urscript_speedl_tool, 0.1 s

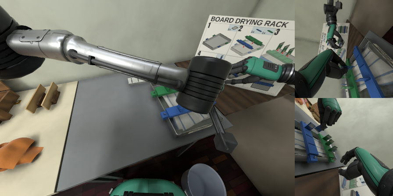R 326 263 329, -38 79 48, -77 -56 31, 20, tips 15 29 124, 23 64 125, 6 64 125, -10 40 66, -21 39 59. L 162 248 238, -8 82 57, -93 14 -33, 0, tips 14 -40 123, 17 -51 126, 6 -45 63, -10 -43 56, -22 -42 51. Base. Head 1 32. Camera 369, -1 76 65, 100 1 0

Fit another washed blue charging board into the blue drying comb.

speedl(in_tool([0.000, 0.000, 0.000, 0.00, 0.00, 0.00]), a=5) # right
rq_move(201) # right
set_thumb([0.000, 0.000, 0.000]) # right
set_index([0.000, 0.000, 0.000]) # right
set_middle([0.000, 0.000, 0.000]) # right
set_ring([0.000, 0.000, 0.000]) # right
set_little([0.000, 0.000, 0.000]) # right
speedl(in_tool([0.034, 0.005, 0.054, 0.00, 0.00, 0.00]), a=5) # left
rq_move(255) # left
set_thumb([0.000, 0.000, 0.000]) # left
set_index([0.000, 0.000, 0.000]) # left
set_middle([0.000, 0.000, 0.000]) # left
set_ring([0.000, 0.000, 0.000]) # left
set_little([0.000, 0.000, 0.000]) # left
set_base([0.000, 0.000, 0.00])
set_head([0.00, 0.00])
